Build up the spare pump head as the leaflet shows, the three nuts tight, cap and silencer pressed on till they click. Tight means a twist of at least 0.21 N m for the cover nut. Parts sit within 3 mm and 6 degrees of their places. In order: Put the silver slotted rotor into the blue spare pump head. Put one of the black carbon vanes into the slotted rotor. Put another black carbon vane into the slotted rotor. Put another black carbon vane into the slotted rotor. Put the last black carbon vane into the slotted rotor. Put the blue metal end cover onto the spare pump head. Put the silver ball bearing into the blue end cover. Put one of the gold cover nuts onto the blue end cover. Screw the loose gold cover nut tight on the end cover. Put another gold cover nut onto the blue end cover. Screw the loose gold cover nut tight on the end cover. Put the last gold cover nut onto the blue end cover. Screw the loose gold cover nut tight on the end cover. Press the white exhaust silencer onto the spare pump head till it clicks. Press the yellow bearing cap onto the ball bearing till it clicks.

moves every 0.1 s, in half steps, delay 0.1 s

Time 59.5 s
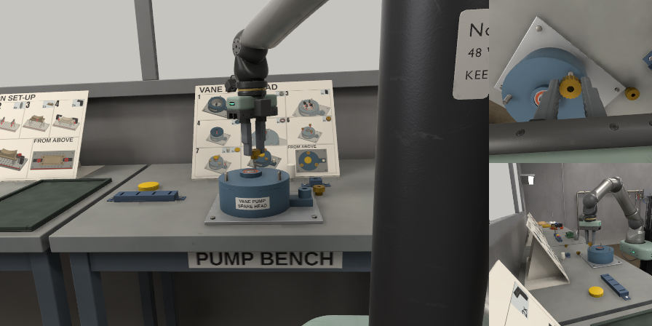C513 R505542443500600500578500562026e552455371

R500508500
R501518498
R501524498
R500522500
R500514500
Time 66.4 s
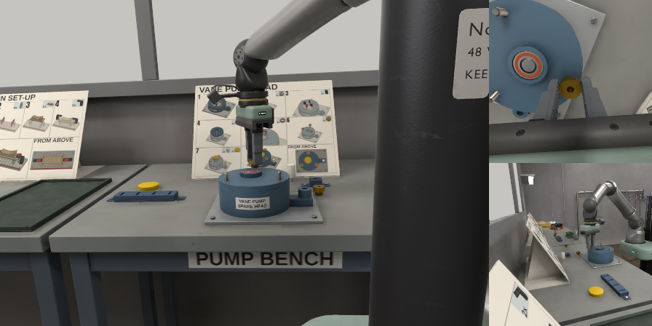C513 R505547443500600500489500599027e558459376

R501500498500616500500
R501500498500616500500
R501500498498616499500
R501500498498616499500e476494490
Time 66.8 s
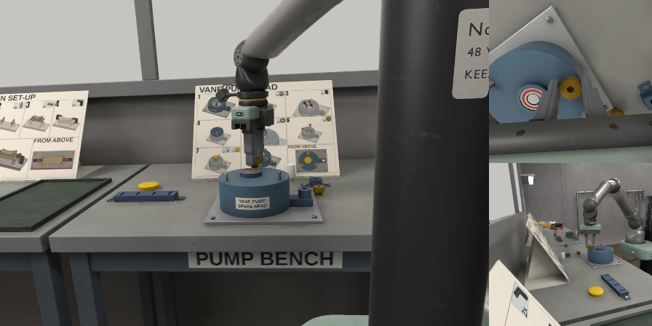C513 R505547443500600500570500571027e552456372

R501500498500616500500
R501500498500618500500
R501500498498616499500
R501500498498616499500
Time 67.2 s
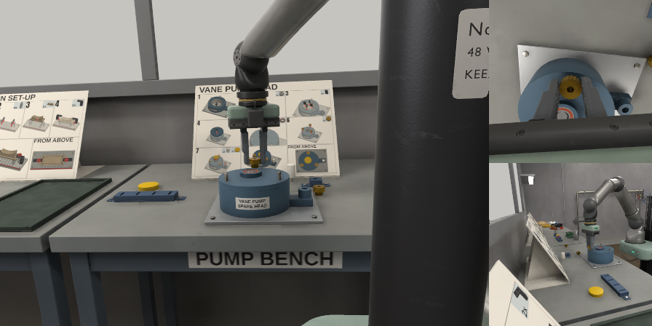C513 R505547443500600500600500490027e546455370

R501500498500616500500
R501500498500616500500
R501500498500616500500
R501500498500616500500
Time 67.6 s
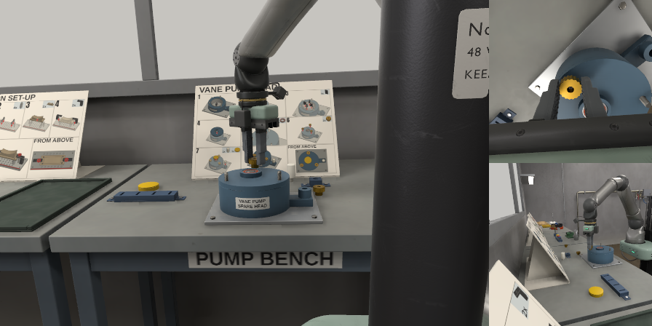C513 R505547443500600501555500416027e540454367

R501500498499616502500
R501502498500616500500
R500502500500616500500e480502491
R500502500500616500500
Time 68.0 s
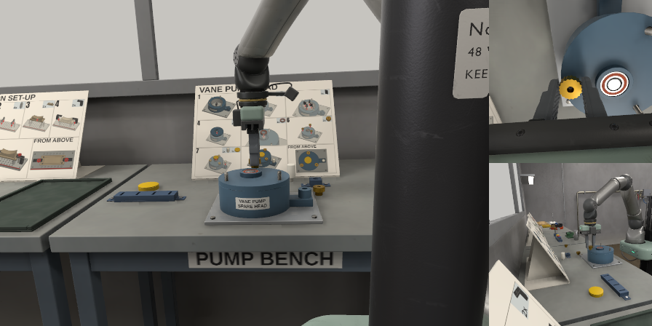C513 R505547443500600500470500405027e535454365

R500502500500608500500
R500500500500568500500
hold
hold
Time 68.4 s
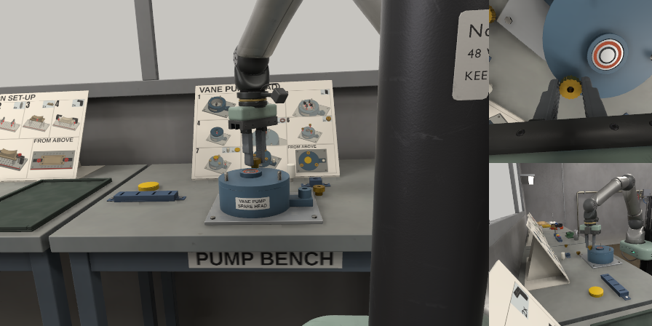C513 R505547443500600500426500433027e532455363

hold
R500500500500450500510
R500500500500402500508
R500500500500386500500
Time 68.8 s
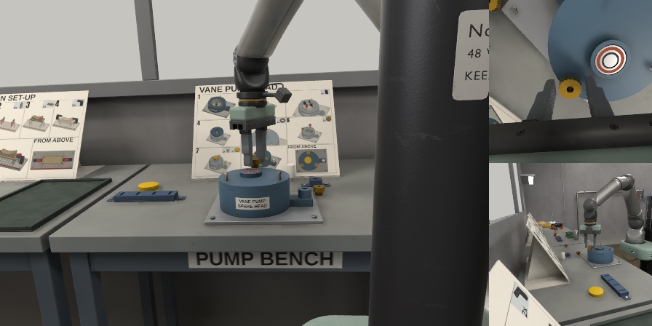C513 R505547443500600500455500411035e534454364

R500500500500384500500
R500500500500384500500
R500500500500384500500
R500500500500384500500
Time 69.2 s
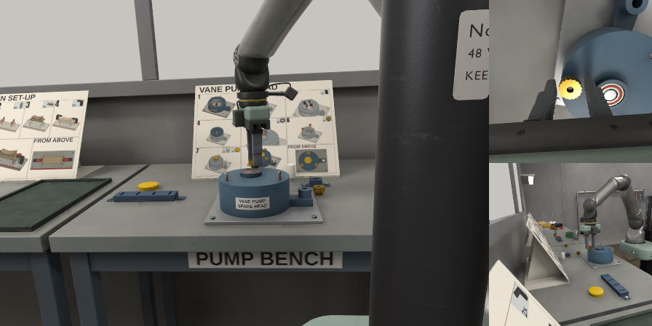C513 R505547443500600500541500409035e539454366

R500500500500384500500
R500500500500384500500
R500500500500384500500e531504515
R500500500500384500500
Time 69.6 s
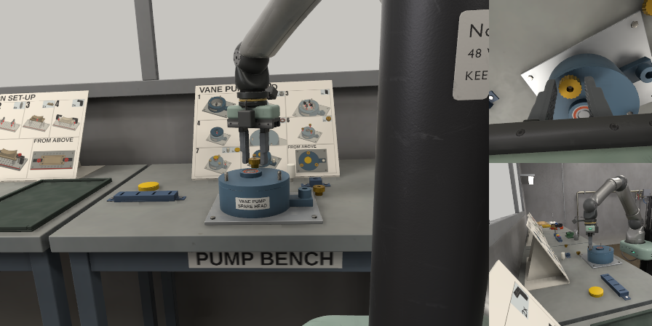C513 R505547443500600500597500475035e546455369

R500500500500384500500
R500500500500384500500
R500500500501384498500
R500500500501384498500
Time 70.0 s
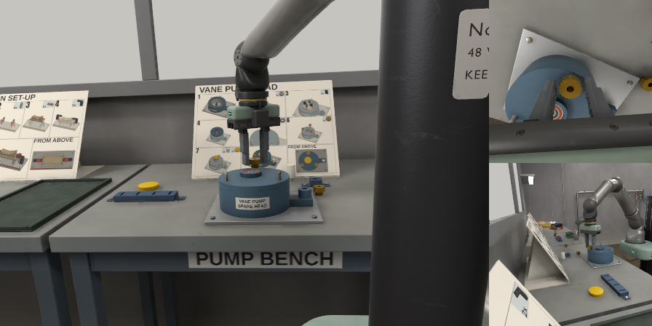C513 R505547443500600501580500560035e551456372

R500502500500384500500
R502500501500384500500e533514518
R501500498500384500500
R500500500500384500500
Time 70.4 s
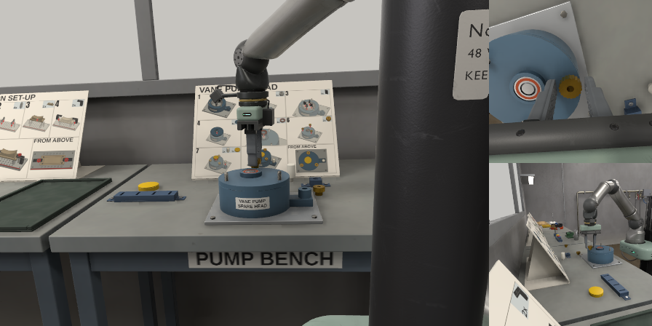C513 R505547443500600500504500600035e558459375

R500500500500384500500
R500500500500384500500
R500500500500386500500
R500502500500384500500
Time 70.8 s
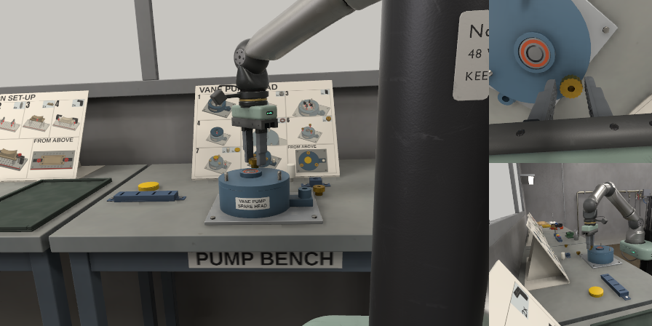C513 R505547443500600500425500566035e564462379

R500500500500384500500
R500500500500384500500
R500500500500384500500e528526521
R500502500500384500500
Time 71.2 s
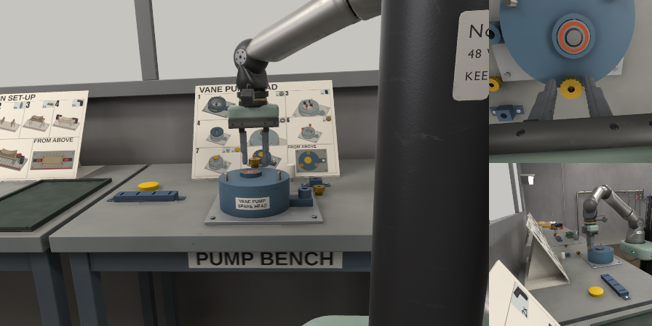C513 R505547443500600500401500483035e569467383

R500502500500400500500
R498500499500482500500
R500500500500568500465
R500500500500604500500
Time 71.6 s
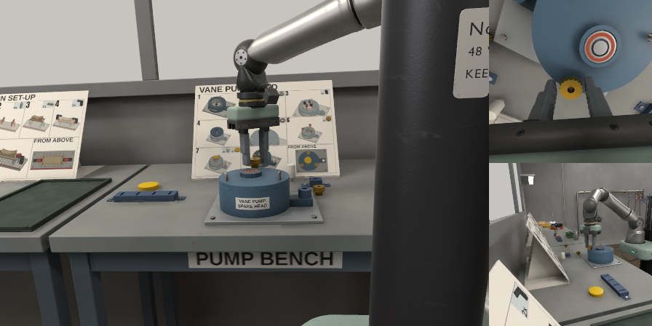C513 R505547443500600500406500467027e570468384

R500500500500612500500e481478483
R500500500500614500500
R500500500500612500500
R500500500500612500500
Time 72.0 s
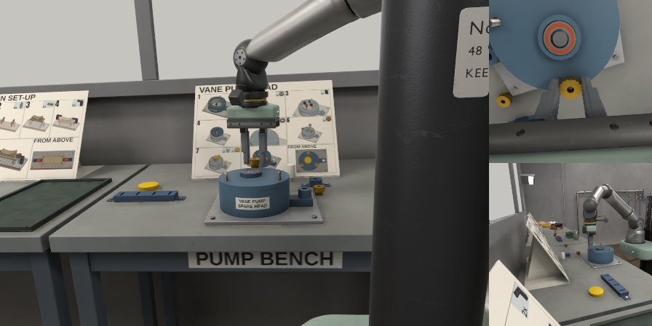C513 R505547443500600500414500550027e565463380

R502500501500612500500
R502500501500612500500
R503500499501612498500
R503500499501612498500
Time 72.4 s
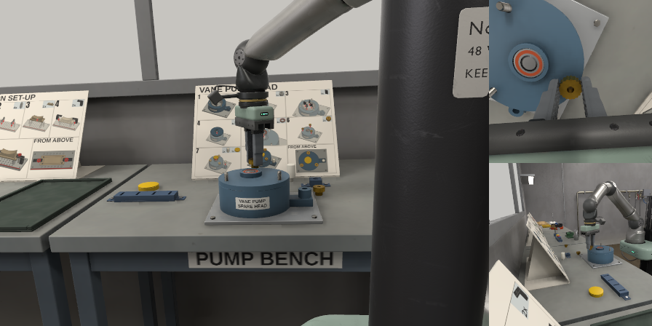C513 R505547443500600500482500598027e559459376

R503500499500612500500e477490488
R501500498500612500500
R501500498498612499500
R501500498498612499500
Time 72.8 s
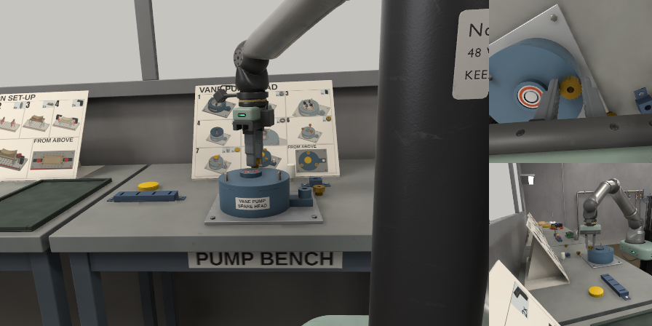C513 R505547443500600500562500578027e553457373

R501500498498612499500
R501500498500612500500
R501500498500612500500
R501500498500612500500
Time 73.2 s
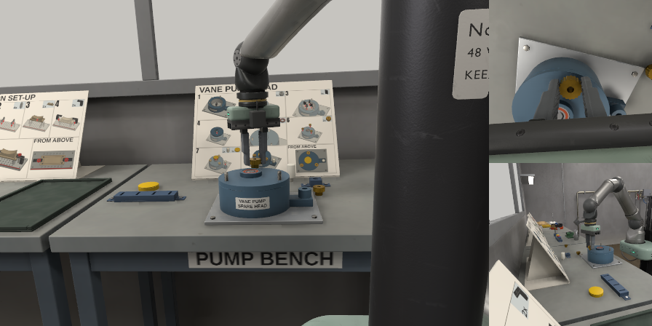C513 R505547443500600501600500504027e547455370

R501500498498612499500
R501500498498612499500
R501500498500612500500
R501500498500612500500e482498490
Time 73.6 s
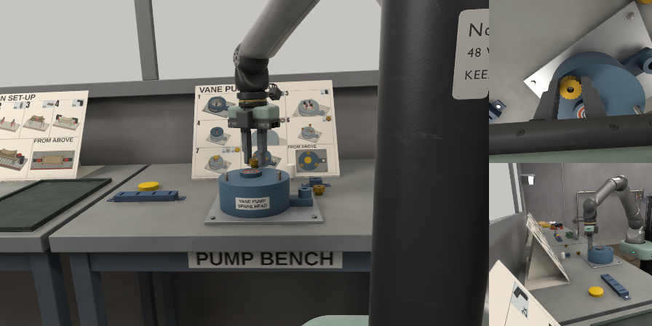C513 R505547443500600500568500426026e541455367

R501500498500612500500
R501500498500612500500
R501500498500612500500
R501500498500612500500
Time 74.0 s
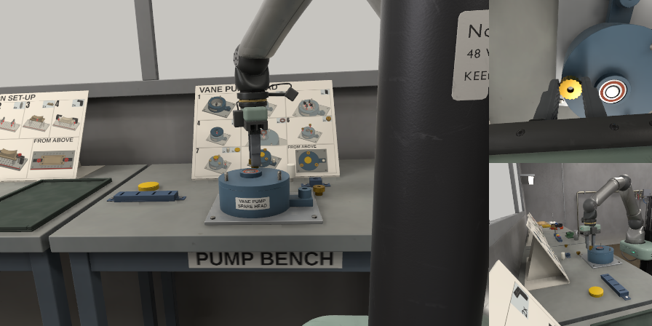C513 R505547443500600500489500401026e536454365

R500500500500612500500
R500500500498612499500
R500500500498604499500
R500500500500564500500
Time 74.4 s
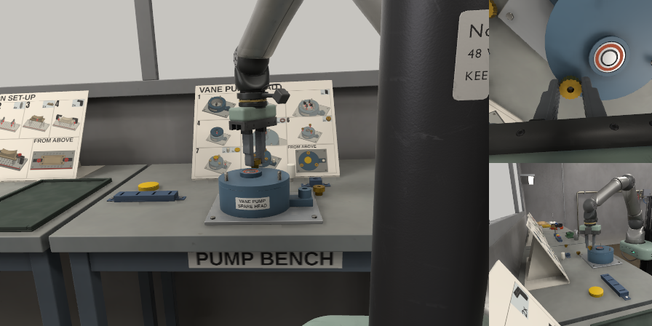C513 R505547443500600500419500442026e530455363

R500500500500522500500
hold
hold
R500500500500452500510
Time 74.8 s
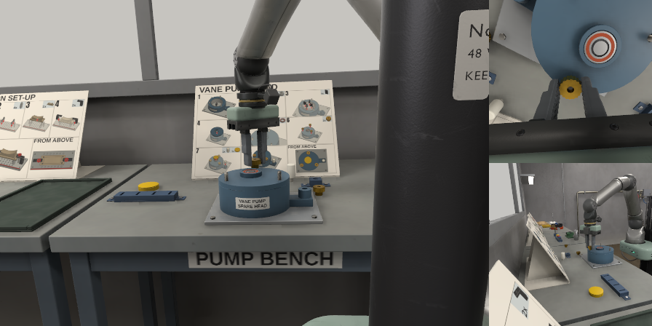C513 R505547443500600500413500450026e530455363

R500500500500404500509
R502500501500388500500
R500500500500388500500
R500500500500388500500
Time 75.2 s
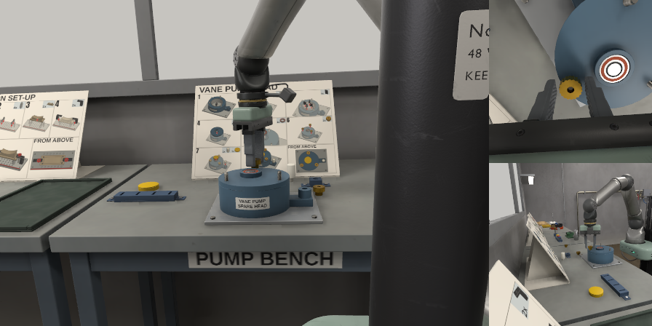C513 R505547443500600500474500403035e535455365

R500500500500388500500
R500500500500388500500
R500500500500388500500e533500514
R500500500500388500500
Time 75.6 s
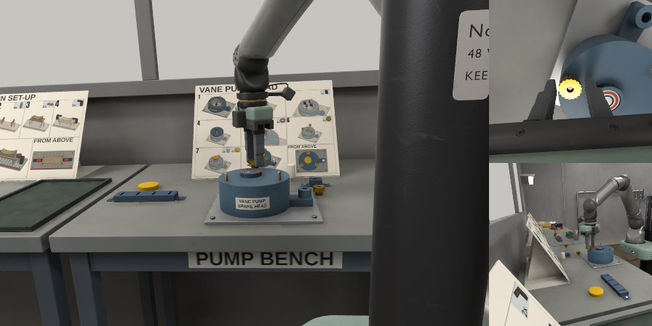C513 R505547443500600500557500418035e541455367

R500502500500388500500
R498502499500388500500
R500500500500390500500
R502500501500388500500
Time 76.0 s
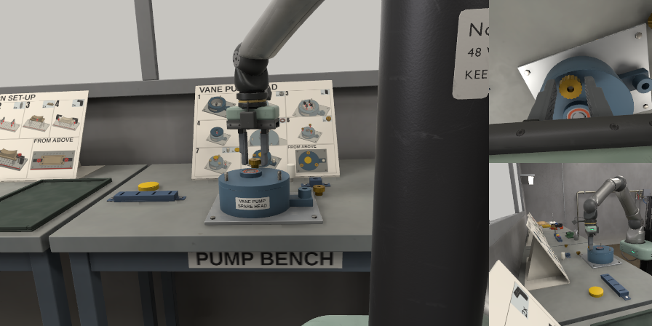C513 R505547443500600501599500489035e547455370

R500500500498388499500
R500500500498388499500
R500500500500388500500
R500500500500388500500
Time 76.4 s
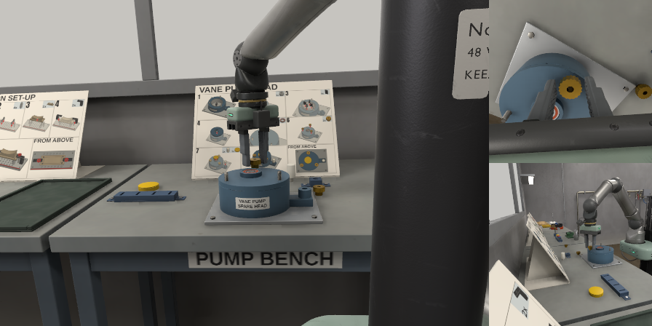C513 R505547443500600500573500568035e552457373

R500500500500388500500
R500500500500388500500
R501500498500388500500e532514518
R500500500500390500500
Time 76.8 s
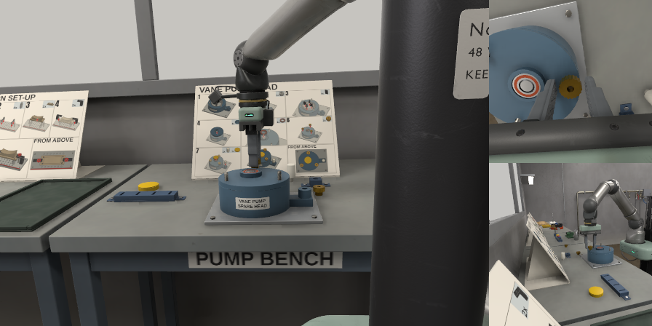C513 R505547443500600500496500600035e558459376

R500500500500390500500
R498500499500388500500
R500500500500386500500
R502500501500388500500
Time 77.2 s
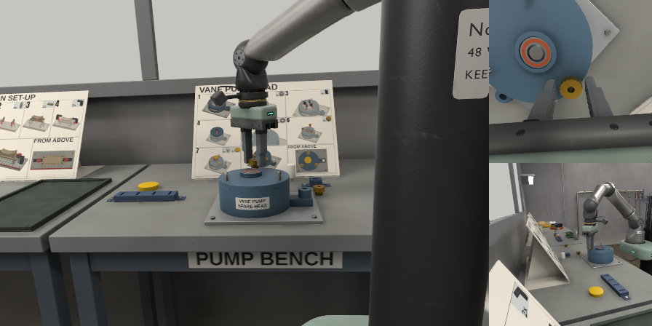C513 R505547443500600500422500562035e564463379

R500500500500390500500
R500502500500388500500
R500500500500388500500e528528521
R500500500500388500500
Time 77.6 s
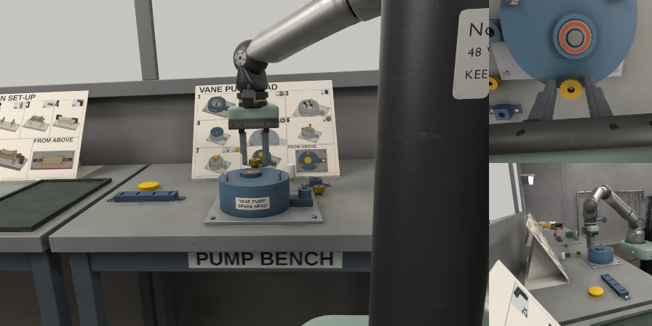C513 R505547443500600500402500481035e570468383

R500500500500404500500
R500500500500486500500
R500502500500572500465
R498500499500610500500
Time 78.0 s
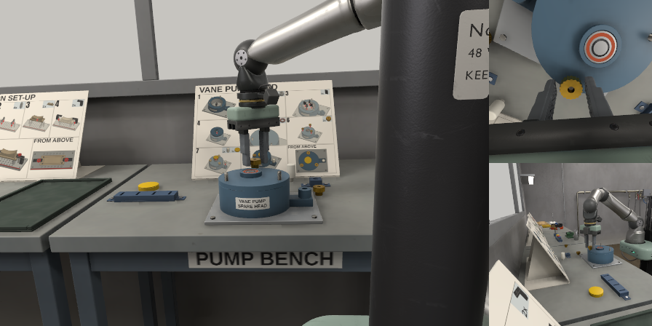C513 R505547443500600500405500468027e570468384

R500500500500616500500
R500500500500616500500
R500500500500616500500e478480484
R502500501500618500500
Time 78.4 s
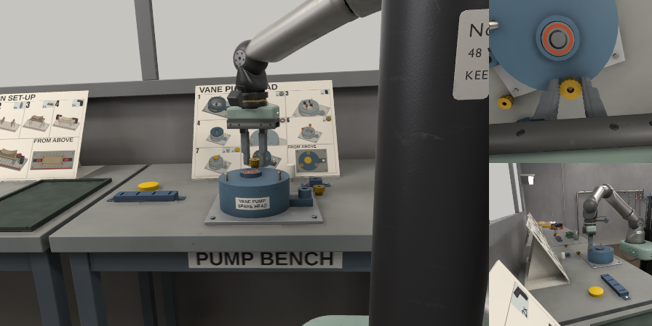C513 R505547443500600500416500554027e565463380

R502500501500618500500
R502500501500616500500
R503500499500614500500
R503500499500616500500
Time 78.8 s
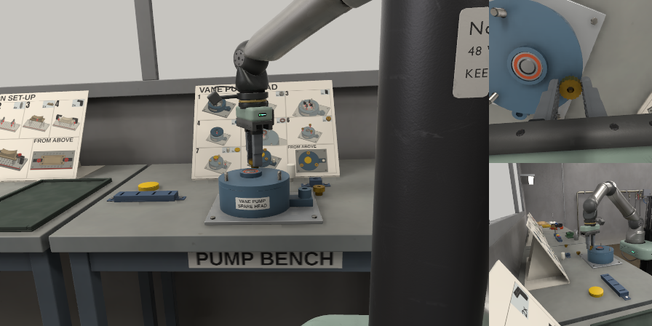C513 R505548443499600500489500599027e559459376

R503500499500616500500
R503500499498616499500
R503500499498616499500
R501500498498616499500e477494488
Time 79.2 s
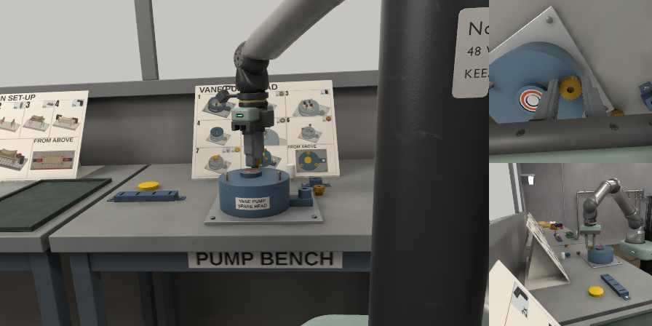C513 R505548443499600501570500571027e552457373

R501500498498616499500
R501500498498616499500
R501500498498616499500
R501500498498616499500
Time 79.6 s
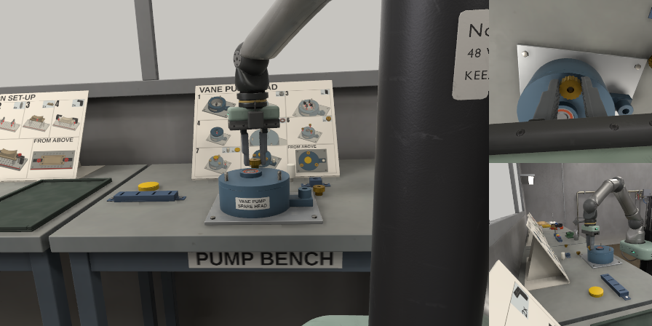C513 R505548443500600500600500490027e546455370

R501500498500616500500
R501500498500616500500
R501500498500616500500
R501500498500616500500
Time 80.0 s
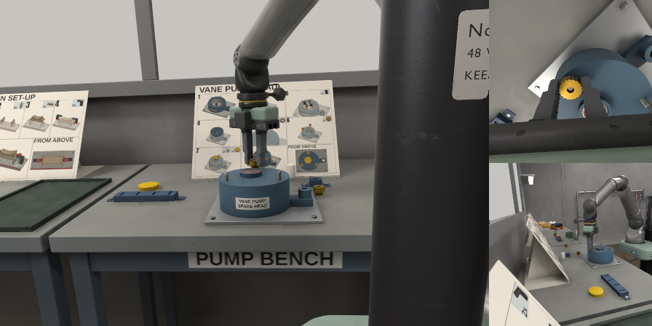C513 R505548443500600500555500417027e540455367

R501500498500616500500
R501500498500616500500
R500500500500616500500e480500491
R500500500500616500500
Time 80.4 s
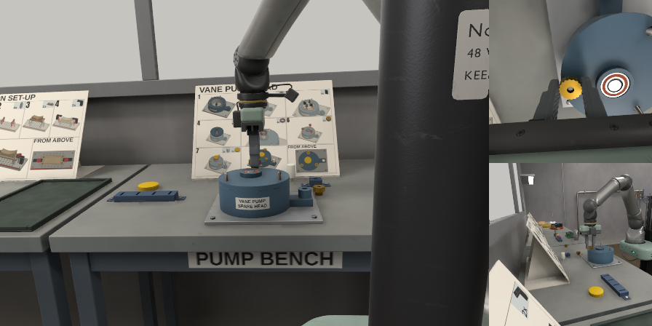C513 R505548443500600500470500405027e535455365

R500500500500608500500
R500500500500566500500
R500500500500524500500
hold
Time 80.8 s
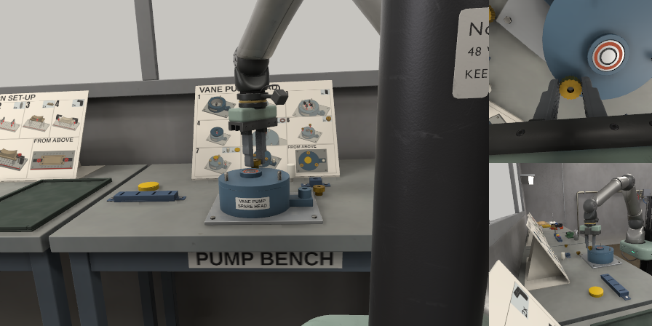C513 R505548443500600500426500433027e531455363

hold
R500500500500450500510
R500500500500400500508
R500500500500384500500
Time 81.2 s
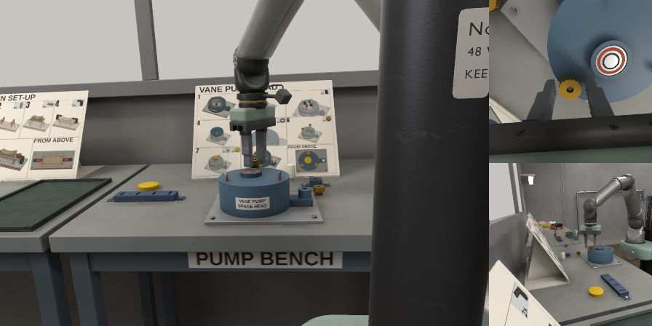C513 R505548443500600500455500411035e534455364

R500500500500384500500
R500500500500384500500
R500500500500384500500
R500500500500384500500
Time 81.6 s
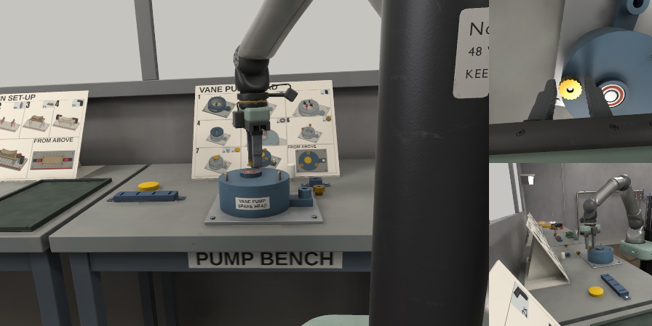C513 R505548443500600501542501409035e539454367

R500500500500386500500
R500500500500384500500
R500500500500384500500
R500500500500384500500e531506515
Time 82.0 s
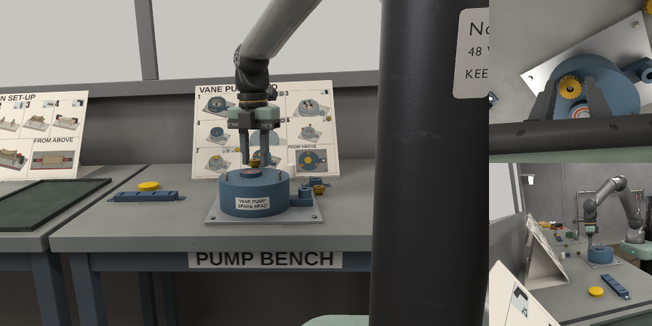C513 R505548443500600500597501474035e545455369

R500500500500384500500
R500500500501386498500
R500500500501386498500
R500500500500384500500
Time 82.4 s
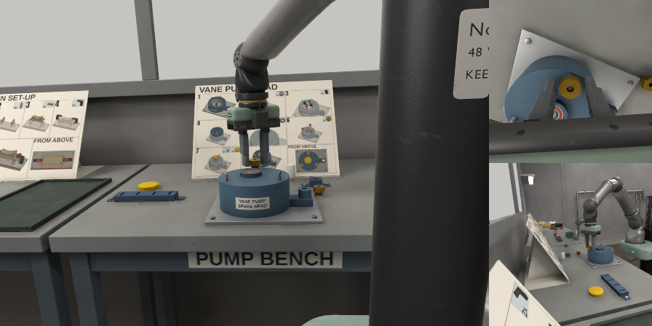C513 R505548443500600501581500559035e551456372

R502500501500384500500
R500500500500384500500
R500502500500384500500e531516519
R500502500500384500500
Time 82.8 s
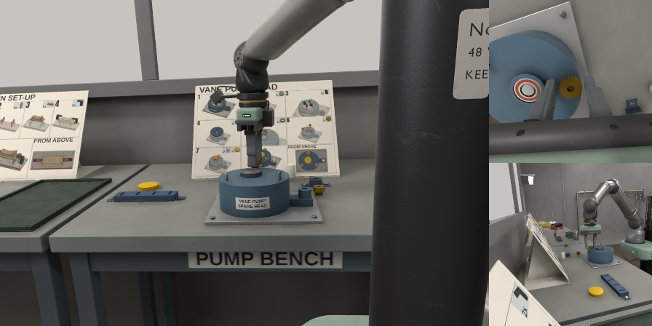C513 R505548443500600500505500600035e557459376

R500500500500384500500
R498500499500386500500
R500500500500386500500
R500500500500384500500
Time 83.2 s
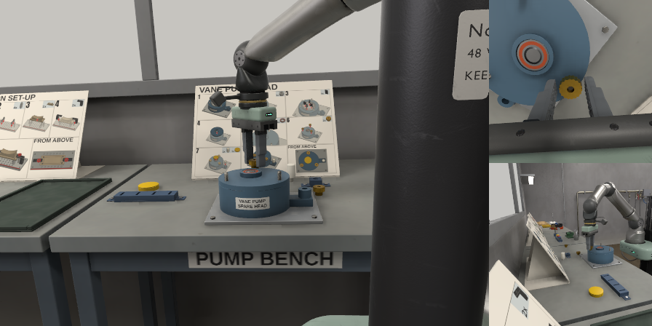C513 R505548443500600500426500567035e563463379

R500500500500384500500e531522519
R500500500500384500500
R502500501500384500500
R500500500500384500500
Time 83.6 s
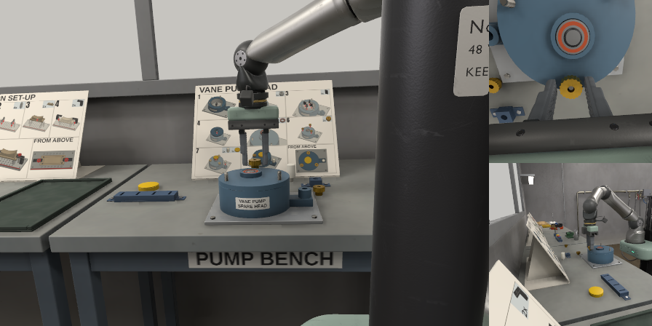C513 R505548443500600500401500485035e569467383

R500502500500402500500
R498502499500482500500
R501500498500568500465e491488490
R501498498500608500500
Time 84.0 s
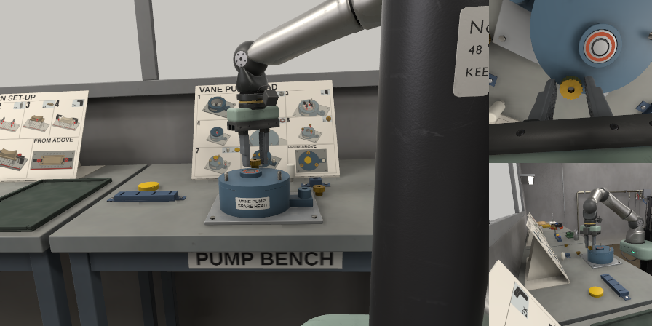C513 R505548443500600500405500469027e570469384

R500500500500614500500
R500500500500614500500
R500500500500614500500
R502500501500614500500
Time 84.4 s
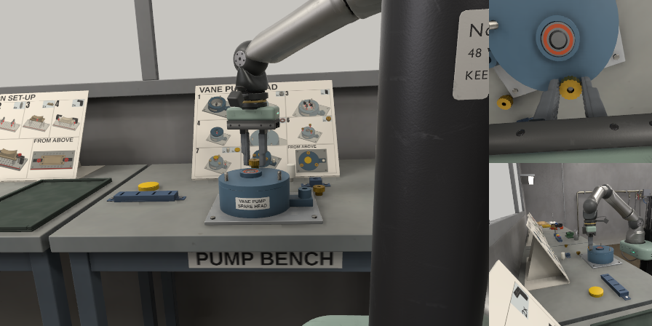C513 R505548443500600500415500553027e565464380

R502500501500614500500
R502500501501614498500
R502500501501614498500e476486485
R503500499500614500500
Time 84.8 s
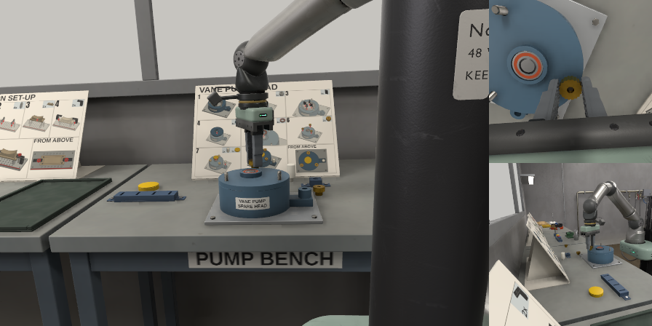C513 R505548443500600500486500599027e559460377

R503500499500614500500
R503500499498614499500
R503500499498614499500
R503500499498614499500
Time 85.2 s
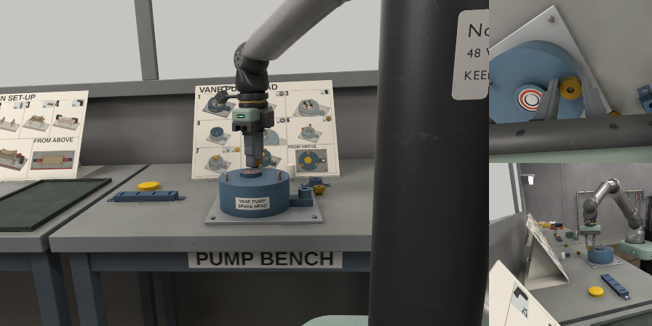C513 R505548443499600501567500574027e553457373

R501500498498614499500
R501500498498612499500
R501500498498614499500
R501500498498614499500
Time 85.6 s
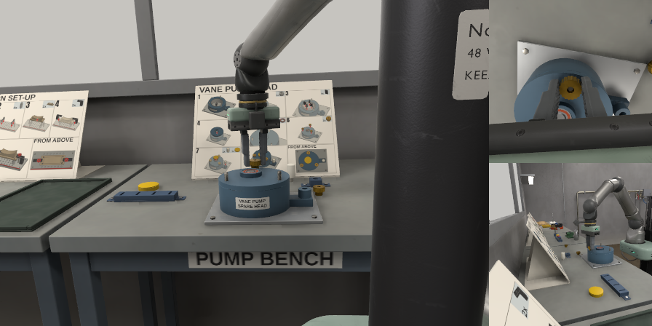C513 R505548443500600500600500496027e547455370

R501500498500612500500
R501500498500612500500
R501500498500614500500e480498491
R501500498500614500500
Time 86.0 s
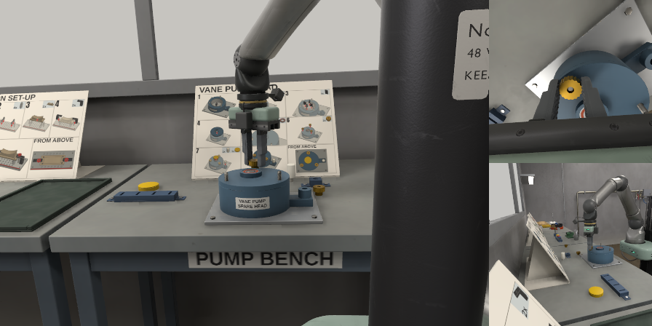C513 R505548443500600500563500422027e541455368

R501500498500616500500
R501502498498616499500
R500502500500606500500
R500502500500568500500
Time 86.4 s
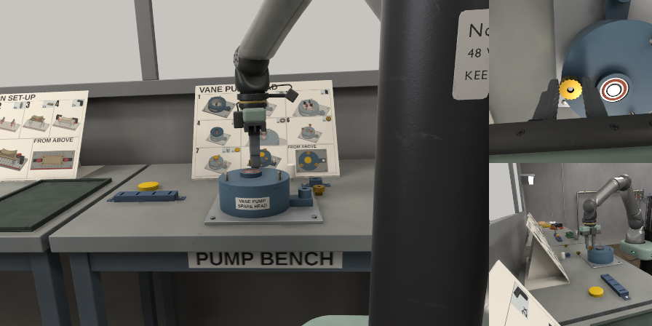C513 R505548443500600500483500401028e536455365

R500500500500524500500
hold
hold
R500500500500520500500
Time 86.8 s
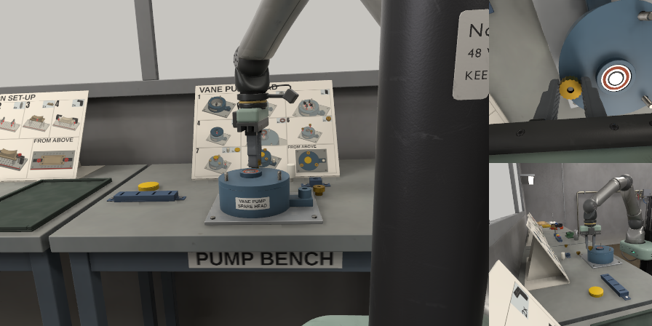C513 R505548443500600500473500404026e535455365

R500500500500536500500
R500500500500528500500
R500500500500512500500
hold
